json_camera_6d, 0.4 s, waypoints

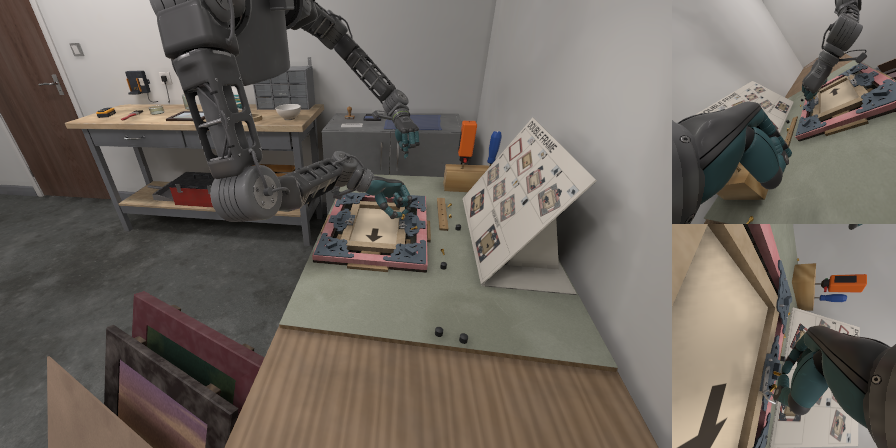R 192 -21 966, 54 81 -21, 76 -37 54, 0, tips 18 35 106, 19 54 108, 7 44 66, -10 42 59. L 244 -238 1214, 12 98 14, -16 -12 98, 0, tips 21 -44 80, 17 -48 125, 6 -44 75, -10 -40 66. Base. Camera 1392, -5 -85 -52
{"right": {"position": [0.192, -0.021, 0.966], "rotation": [-0.355, 0.454, 0.817, 0.760, -0.369, 0.535], "gripper": 0.000, "thumb": [0.018, 0.035, 0.106], "index": [0.019, 0.054, 0.108], "middle": [0.007, 0.044, 0.066], "ring": [-0.010, 0.042, 0.059]}, "left": {"position": [0.244, -0.238, 1.214], "rotation": [-0.980, 0.140, -0.142, -0.159, -0.120, 0.980], "gripper": 0.000, "thumb": [0.021, -0.044, 0.080], "index": [0.017, -0.048, 0.125], "middle": [0.006, -0.044, 0.075], "ring": [-0.010, -0.040, 0.066]}, "base": [0.000, 0.000, 0.000]}

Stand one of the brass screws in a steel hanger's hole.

{"right": {"position": [0.193, -0.015, 0.970], "rotation": [-0.356, 0.459, 0.814, 0.757, -0.368, 0.539], "gripper": 0.000, "thumb": [0.018, 0.039, 0.104], "index": [0.020, 0.050, 0.107], "middle": [0.007, 0.044, 0.068], "ring": [-0.010, 0.041, 0.060]}, "left": {"position": [0.244, -0.238, 1.214], "rotation": [-0.980, 0.140, -0.142, -0.159, -0.120, 0.980], "gripper": 0.000, "thumb": [0.021, -0.045, 0.080], "index": [0.017, -0.047, 0.124], "middle": [0.006, -0.044, 0.075], "ring": [-0.010, -0.040, 0.067]}, "base": [0.000, 0.000, 0.000]}
